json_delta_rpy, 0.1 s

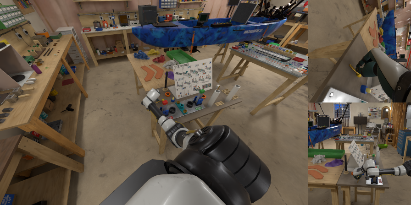R 514 -507 893, -17 -46 -87, 94 -33 0, 0, tips 15 41 124, 17 53 126, 6 44 70, -10 40 62, -21 39 55. Base. Head -41 47. Camera 52 -57 1546, 51 -45 -73, -66 -75 0

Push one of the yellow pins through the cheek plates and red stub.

{"arm": {"position": {"x": -0.2, "y": -2.8, "z": 0.9}, "rotation": {"roll": 2.1, "pitch": -0.6, "yaw": 0.0}, "thumb": {"thumb_x": 0.1, "thumb_y": -8.9, "thumb_z": 1.0}, "index": {"index_x": -0.8, "index_y": 9.1, "index_z": 1.0}, "middle": {"middle_x": 0.0, "middle_y": -0.1, "middle_z": 2.3}, "ring": {"ring_x": 0.1, "ring_y": -0.1, "ring_z": 2.6}, "little": {"little_x": -0.1, "little_y": -1.0, "little_z": 2.0}}}
